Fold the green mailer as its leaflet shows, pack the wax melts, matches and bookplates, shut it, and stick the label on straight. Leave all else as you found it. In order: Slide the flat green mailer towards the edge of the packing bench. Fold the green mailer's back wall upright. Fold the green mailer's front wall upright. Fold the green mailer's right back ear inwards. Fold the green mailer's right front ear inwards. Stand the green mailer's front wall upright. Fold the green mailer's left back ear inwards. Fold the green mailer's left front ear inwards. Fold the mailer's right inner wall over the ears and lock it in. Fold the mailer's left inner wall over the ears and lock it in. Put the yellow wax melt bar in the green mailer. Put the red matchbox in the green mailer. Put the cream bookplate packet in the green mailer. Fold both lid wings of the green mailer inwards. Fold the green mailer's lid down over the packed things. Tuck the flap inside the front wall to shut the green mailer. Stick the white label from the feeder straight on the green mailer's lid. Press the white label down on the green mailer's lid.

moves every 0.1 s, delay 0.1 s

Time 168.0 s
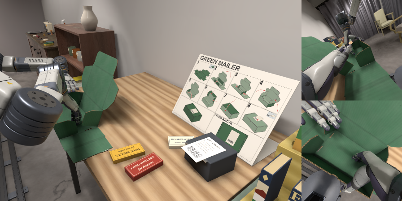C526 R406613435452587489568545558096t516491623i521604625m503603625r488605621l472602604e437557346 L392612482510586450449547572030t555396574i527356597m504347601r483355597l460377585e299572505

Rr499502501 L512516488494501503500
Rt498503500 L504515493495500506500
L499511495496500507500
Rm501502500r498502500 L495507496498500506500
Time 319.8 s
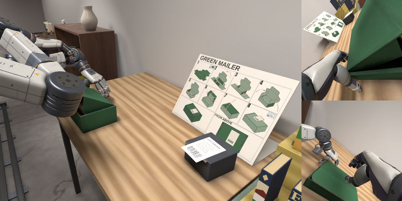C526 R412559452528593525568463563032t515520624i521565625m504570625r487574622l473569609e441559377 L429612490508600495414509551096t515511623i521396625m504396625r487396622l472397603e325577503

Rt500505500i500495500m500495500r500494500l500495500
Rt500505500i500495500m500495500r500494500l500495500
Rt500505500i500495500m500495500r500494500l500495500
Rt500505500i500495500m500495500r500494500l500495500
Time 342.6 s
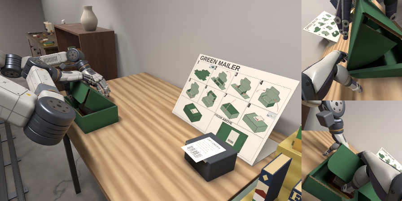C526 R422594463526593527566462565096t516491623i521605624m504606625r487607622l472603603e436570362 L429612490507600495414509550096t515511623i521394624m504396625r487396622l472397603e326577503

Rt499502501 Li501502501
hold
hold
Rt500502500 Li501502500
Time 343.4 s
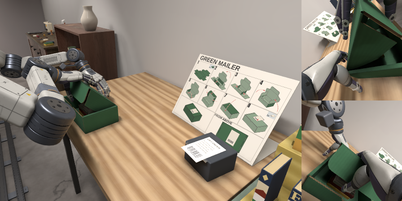C526 R423594463526593527566462565096t515491623i521605624m504606625r487607622l472603603e436570362 L429612491507600495414509550096t515511623i521398625m504396625r487396622l472397603e326577503

hold
Rt501502501 Li501500499
Li501499499
hold
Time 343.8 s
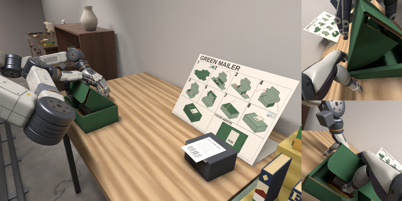C526 R423594463526593527566462565096t516491623i521605624m504606625r487607622l472603603e436570362 L429612490507600495414509550096t515511623i521399625m504396625r487396622l472397603e326577503

hold
Li500501500
Rt500501500 Li500503501
Li500504501
Li501505502
Li501505501
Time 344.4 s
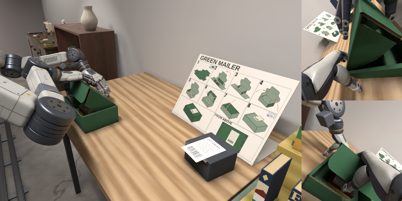C526 R423594463526593527566462565096t516491623i521605624m504606625r487607622l472603603e436570362 L429612490507600495414509550096t515511623i520400625m504396625r487396622l472397603e326577503

Li501505501
Li501505501
hold
Li501503501
hold
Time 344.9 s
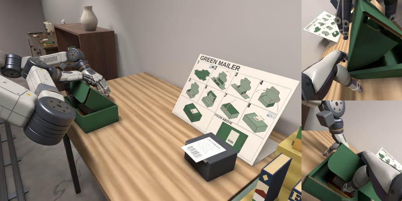C526 R422594463526593527566462565096t516491623i521605624m504606625r487607622l472603603e436570362 L429612490508600495414509550095t515511623i521406627m504396625r487396622l472397603e326577503

Li500503501
hold
Li500502500
hold
Li501501500
hold
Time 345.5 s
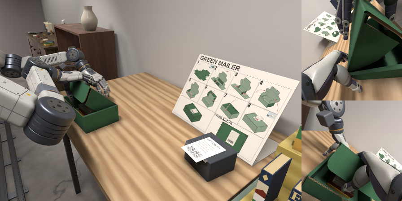C526 R422594463526593527566462565096t516491623i521605624m504606625r487607622l472603603e436570362 L429612490508600495414509550094t515511623i520408627m504396625r487396622l472397603e326577503

hold
hold
hold
Li501500500
hold
Li501499500
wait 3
Li500499500
hold
hold
Li501498499
hold
Li501497499
hold
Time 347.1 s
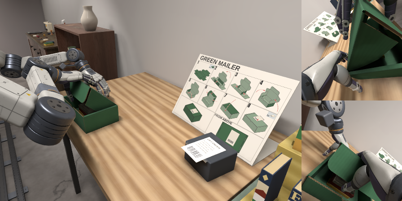C526 R422594463526593527566462565096t515491623i521605624m504606625r487607622l472603603e436570362 L429612490508600495414509550096t515511623i521404626m504396625r487396622l472397603e325577503

Li501499500
Li501501500
Li501502501
Li500502501
Li500503501
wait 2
Li501503500
Li501502501
Li501502501
hold
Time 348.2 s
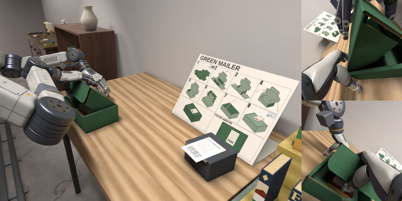C526 R422594463526593527566462565096t515491623i521605624m504606625r487607622l472603603e436570362 L429612490508600495414509550095t515511623i521406627m504396625r487396622l472397603e326577503

Li501500499
Li501498499
R497498497499501501500e501497503 Li501496499
R492495493497502502500e501497505 Li500498500
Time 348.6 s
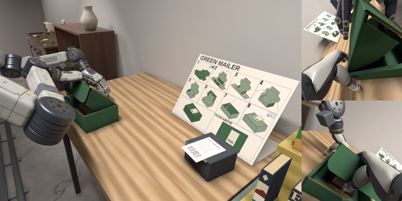C526 R422594463526593527566462565096t515491623i521605624m504606625r487607622l472603603e436570362 L429612491507600495414509550095t515511623i521406627m504396625r487396622l472397603e325577503

R489492489496503503500e500499506
R487491488496503504500e499501506 Li501500500
R488489488496503504500e500500507 Li501499499
R488486489496502504500e501498508
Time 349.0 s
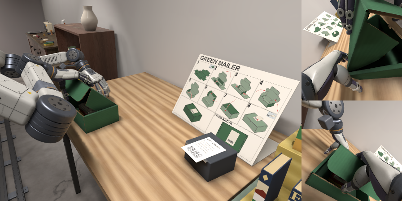C526 R419591459524595522569468564096t515492623i521605624m503606625r487607622l472603603e436569364 L429612490508600495414509550096t515511623i521403627m504396625r487396622l472397603e325577503

R489483490496501504500e502496510 Li500501500
R489480491496500504500t500498500 Li500497500
R492476494497500503500t500496500 Li499496500
R496472497498500503500 Li500494499
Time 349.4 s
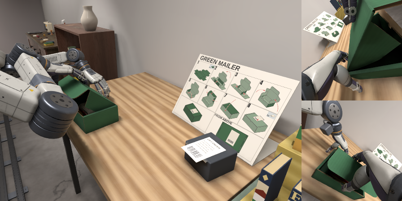C526 R414584454519597517572475565096t515492623i521606624m503606625r487607622l472603603e437568367 L429612490508600495414509551096t515511623i521402626m504396625r487396622l472397603e325577503

R500471500 Li500496499
R503471503499500501500
R506476505
R509482508e506487509
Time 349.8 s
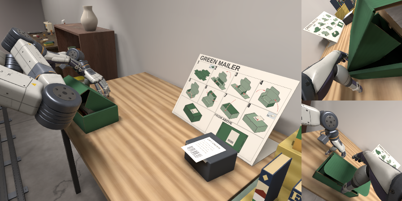C526 R413573454516598515573478565096t515488623i521606624m503606625r487607622l472603603e439564373 L429612490508600495414509551096t515511623i521396625m504396625r487396622l472397603e326577503

R509489507
R508493506
R504496503
hold
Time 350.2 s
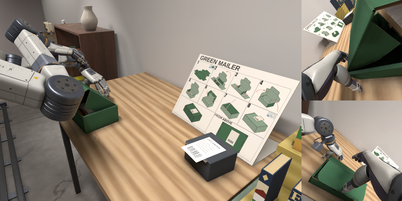C526 R416568456516598514573479565096t515488623i521606624m503606625r487607622l472603603e440560376 L429612490508600495414509551096t515511623i521396625m504396625r487396622l472397603e326577503

hold
hold
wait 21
R507501507
R513503513499499500500
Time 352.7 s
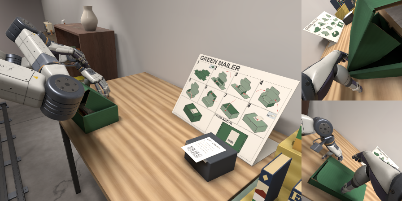C526 R417567457516598515573478565096t515488623i521606624m503606625r487607622l472603603e440560376 L429612490508600495414509551096t515511623i521396625m504396625r487396622l472397603e326577503

R516505516
R513507514
R509510509
R503514504
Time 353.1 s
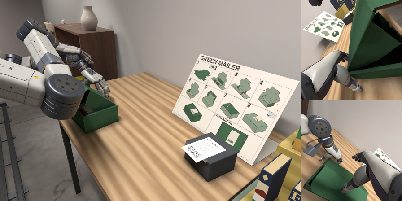C526 R422569462516598514572479566096t515488623i521606624m503606625r487607622l472603603e440560376 L429612490508600495414509551096t515511623i521396625m504396625r487396622l472397603e326577503

R500516499
R498516498
R496514497
R495514497
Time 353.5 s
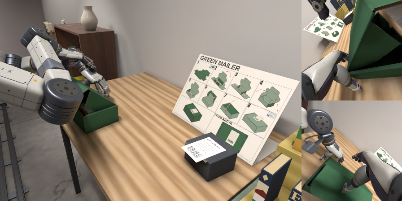C526 R423575463516598514572479566096t515488623i521606624m503606625r487607622l472603603e439563374 L429612490508600495414509551096t515511623i521396625m504396625r487396622l472397603e326577503

R495513497
R497513497501500500500
R498514498e499504492
R499514498501500499500
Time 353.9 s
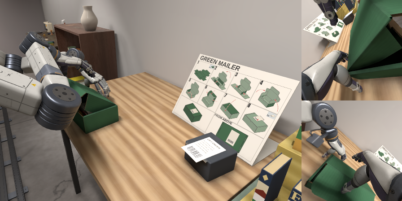C526 R421580462516598514572479566096t515487623i521606624m503606625r487607622l472603603e438566372 L429612490508600495414509551096t515511623i521396625m504396625r487396622l472397603e326577503

R500513499502500498500
R500511500503500497500
R503508503504500496500t499503501
R505504504504500495500
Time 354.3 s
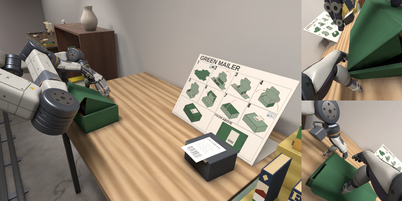C526 R420585461518597517572476565096t515485622i521606624m503606625r487607622l472603603e437568369 L429612490508600495414509550096t515511623i521396625m504396625r487396622l472397603e326577503

R506502505504500496500t500505502
R506500505504500496500
R506499504503500497500t501507503
R504499503502500498500t501509503
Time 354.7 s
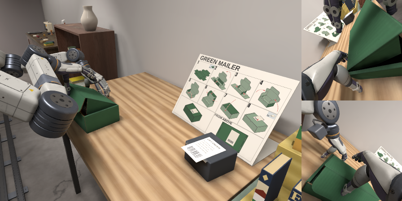C526 R422586463523595522570468564096t514483621i521606624m503606625r487607622l472603603e437568367 L429612491508600495414509550096t515511623i520396625m504396625r487396622l472397603e326577503

R503500502t501510503
Rt501511504
R502501501500500499500 Li502501500
Rt502510503
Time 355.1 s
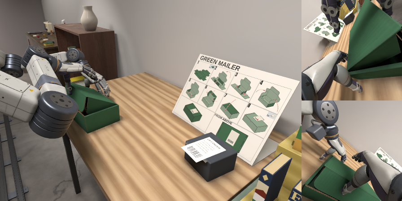C526 R423586464524594523569466564096t514486622i521606624m503606625r487607622l472603603e437568367 L429612491507600495414509550096t515511623i520396625m504396625r487396622l472397603e326577503

hold
R501500500
hold
hold
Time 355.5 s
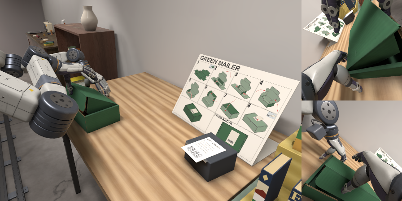C526 R423586464525594523569466564096t514488623i521606624m503606625r487607622l472603603e437568367 L429612491507600495414509550096t515511623i520397625m504396625r487396622l472397603e326577503

Li503500500
Rt502507502
hold
Li503501500
Li503502501
Li502503501
Li502504502
Rt502507502 Li502504501
Rt502507502
hold
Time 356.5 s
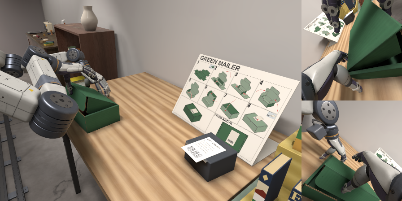C526 R423586463525594523569466564096t515488623i521606624m503606625r487607622l472603603e437568367 L429612491507600495414509550096t515511623i521400626m504396625r487396622l472397603e326577503

Li502502500
Li501503501
Li501503501
Li501503501
hold
Li501502500
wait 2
Li501501501
hold
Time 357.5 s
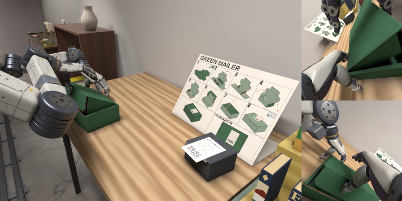C526 R423586463525594523569466564096t515488623i521606624m503606625r487607622l472603603e437568367 L429612491507600495414509550095t515511623i521406627m504396625r487396622l472397603e326577503

Rt501508502 Li501502501
Li501500500
Li501499499
Rt501507501 Li501498499
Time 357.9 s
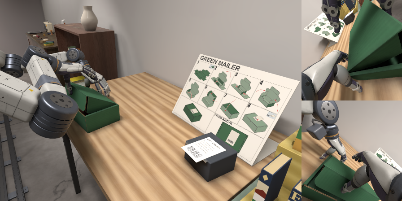C526 R423586463525594523569466564096t516488623i521606624m503606625r487607622l472603603e437568367 L429611491508600495414509550096t515511623i521404627m504396625r487396622l472397603e326577503

Rt501506501
Rt501505501 Li502498500
Rt501503500 Li502499500
Li502500500
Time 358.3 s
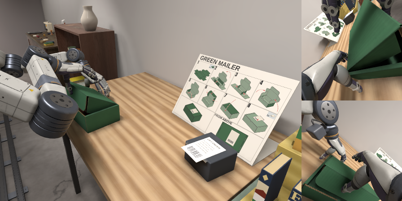C526 R423586464525594523569466564096t515489623i521606624m503606625r487607622l472603603e437568367 L429612491507600495414509550096t515511623i520402626m504396625r487396622l472397603e326577503

Li502503501
R502501502501500499500t501504501 Li502503501
Li502504501
R502503502502500499500 Li502502500
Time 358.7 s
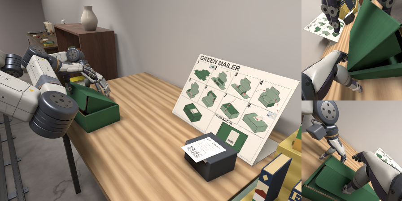C526 R424586464525594523569465564096t515488622i521606624m503606625r487607622l472603603e437568367 L429612491508600495414509550096t515511623i521403627m504396625r487396622l472397603e326577503

R501506501502500498500
R500509500 Li502499500
R499510499
R500510499501500499500
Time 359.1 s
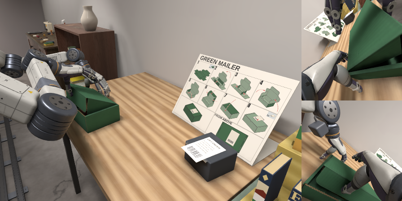C526 R423588464527593525568464564096t515487622i521606624m503606625r487607622l472603603e436569366 L429612491507600495414509550096t515511623i521404626m504396625r487396622l472397603e326577503

R499510499502500498500 Li501501500
R499510499
R499509499 Li501503501
R500507500e500500498 Li501503501
